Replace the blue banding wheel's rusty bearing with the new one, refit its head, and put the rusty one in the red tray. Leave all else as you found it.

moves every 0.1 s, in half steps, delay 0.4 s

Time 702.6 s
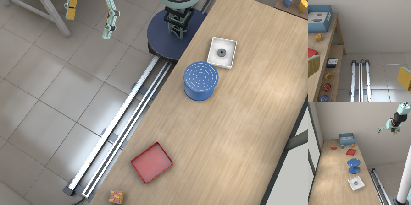C569 R426697400463569438421511560176e488536504

hold
R506502498498506494500
R516504498497514486500
R533510496494526474500
R547514494491540461500
R556518491487548451500
R560518489488552449500
R559518492489550451500
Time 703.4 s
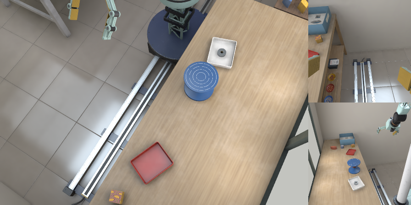C569 R429697400463571439426517565176e489536504

R563518490491550450500
R559518492491552450500
R558518488493552449500
R559518487493552449500
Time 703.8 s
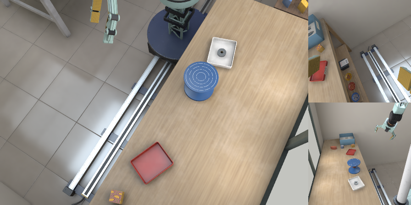C569 R440701398467577445463543582176e493536502

R558516490494552451500
R554514489495548455500
R548510490497542460500
R541508490499538464500
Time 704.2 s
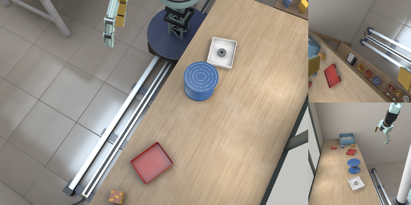C569 R452705396475583451513553584176e496536500

R544508491500540461500
R549512489500548457500
R553516488501552454500
R556518491502554452500
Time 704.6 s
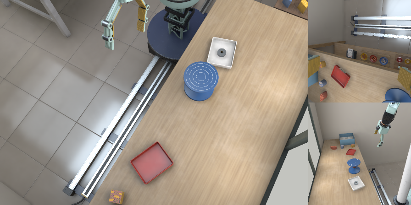C569 R462709395484588455556546569176e497537496

R555518491504554451500
R552518490504556451500
R552520490507556452500
R551522493509554451500
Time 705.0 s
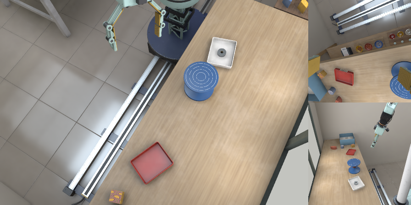C569 R472713393495591458587524542176e497539493

R551520493510554453500
R551520493510554453500
R553522492511554453500
R550524491513554452500
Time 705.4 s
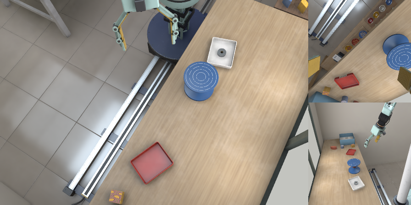C569 R483717392508592461600492502176e496541488

R548524492516554453500
R549524494518554452500
R551524493518554452500
R551524493520554453500
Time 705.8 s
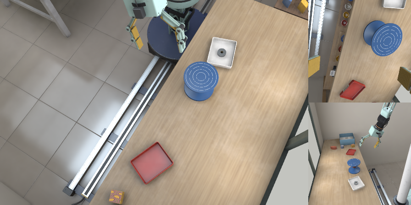C569 R494721390522590462585463462176e494544481

R548526492521552455500
R549526494523552454500
R549526494523552454500
R551526493525550454500
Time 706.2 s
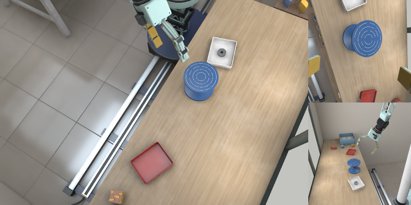C569 R504726388535586462547449428176e491548473

R551528493525550454500
R551528493527550455500
R551528493527550455500
R551528493528550457500
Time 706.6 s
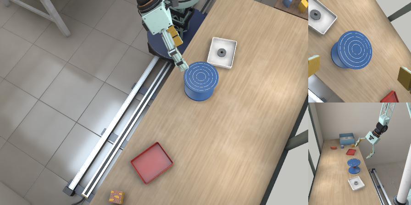C569 R515731386546580461500456410176e489554464

R541526495524540463500
R531518496517528472500
R514510499509516484500
hold
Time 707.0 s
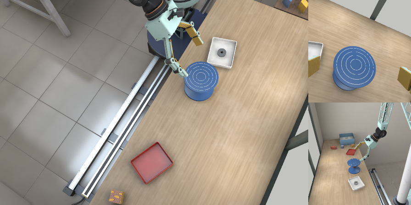C569 R526737385554572457456481412176e488561454

hold
R500502500
hold
R502516493
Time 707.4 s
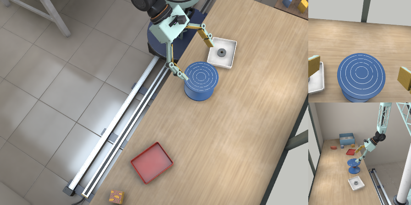C569 R531740384558568455438500422176e489567447

R501538487
R504560477
R508570476
R512568476
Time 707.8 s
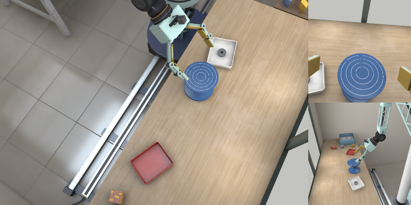C569 R531740384558568454438500421176e488568446

R515560479
R515546483
R513534489
R508520493
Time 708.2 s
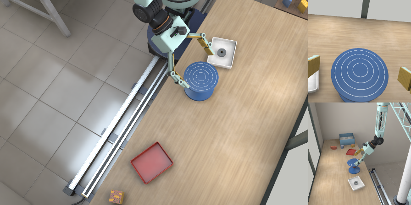C569 R532753379558568455439500421176e487577436

hold
R500500500
R500500500500500500462
hold
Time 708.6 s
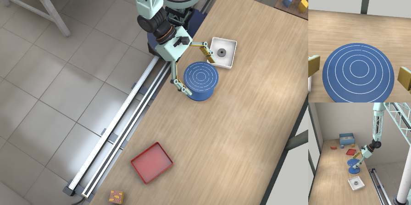C569 R535762376558567455439500421176e488587427

hold
hold
hold
hold
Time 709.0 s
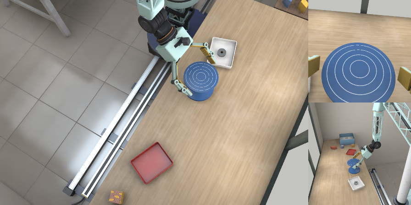C569 R536762376558567455439500421176e489588426

hold
hold
R500492500
R500482500
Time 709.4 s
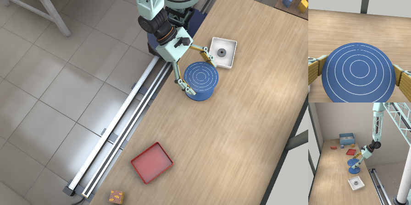C569 R535762376558567455439500421147e489588426

R498466501
R498456501
R498446501
R502442499
R511446500500500500500
R526456494500504500500
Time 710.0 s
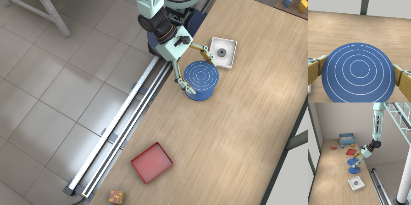C569 R535759376558567455438500421147e489585429

R553478488500506500500
R576504485500508500500
R590528482498510501500
R592542483497512499500
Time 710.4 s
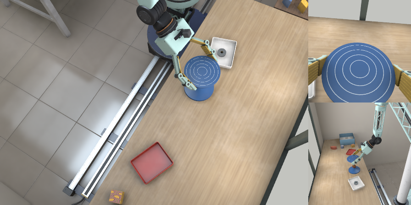C569 R536748376558568455438500421147e492575437

R593550485499512498500
R592554483500510500500
R590556484500510500500
R587556485498510501500
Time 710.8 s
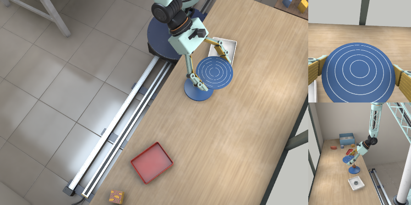C569 R550748373555568452434500425147e505574436

R582556485498510501500
R573554488498510501500
R555546491
R535534495
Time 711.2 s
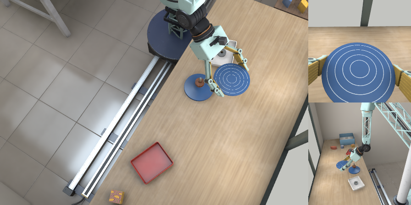C569 R568759369552568448429501430147e524584426

R514516499500500500500
hold
hold
hold
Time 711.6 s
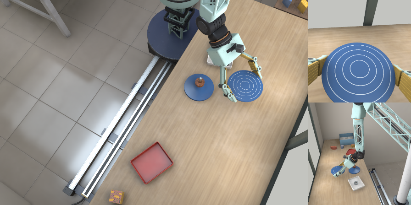C569 R583770366548567444424500435147e541595420

R500514500
R500528500
R499530498
R500522500500502500524
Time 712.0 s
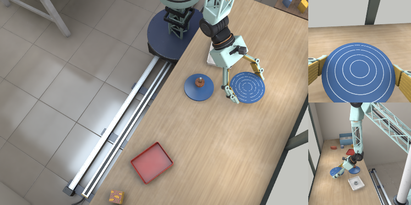C569 R585772366548567444424500435147e544597419

R498510501
hold
hold
hold
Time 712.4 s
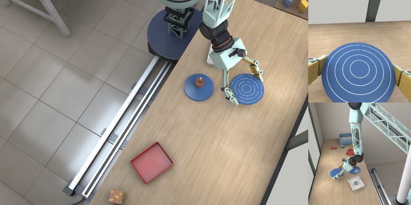C569 R586777366548567444424500435147e544602416

hold
hold
hold
R493482509500498500500
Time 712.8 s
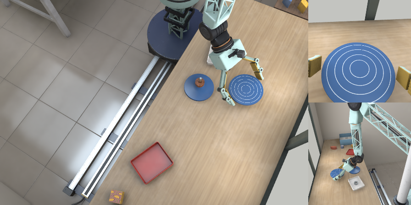C569 R585778366548568444424500435171e545603415

R486458519
R471432529500496500500
R460424535502494499460
R444422537502494499460
R431424538502492499460
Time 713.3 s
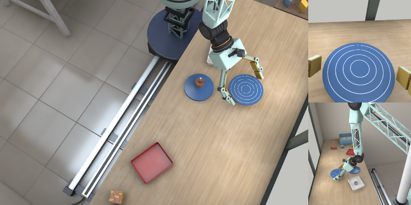C569 R585776367548568444424500435171e544602416

R419438534502490499460
R407452530502490499460
R399468527502488499460
R395480522501488497460
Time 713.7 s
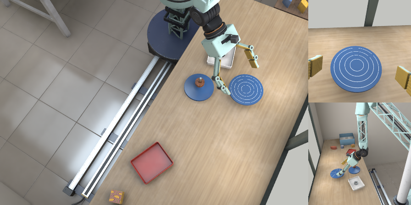C569 R575761374549568445426499433161e535587425

R389490518501488497460
R390498515502488499467
R394502514502488499500
R404506512500490500500
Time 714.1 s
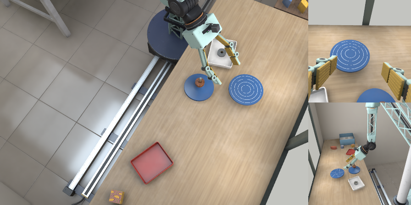C569 R557751380553568449431499428104e515577433

R428512507501494502500
R456512502503496501500
R480510499
R491506499501500502500
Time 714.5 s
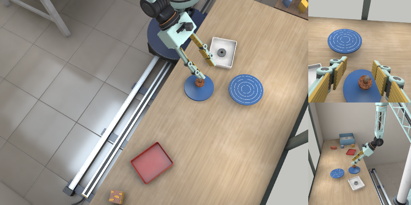C569 R535750383557567453437500423064e492576436

hold
hold
R506516493
R513532489
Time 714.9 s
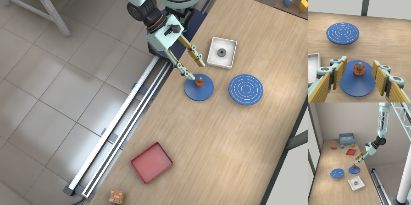C569 R526752384559567455439501421064e482578437

R519548482
R518548484
R516546485
R515540488
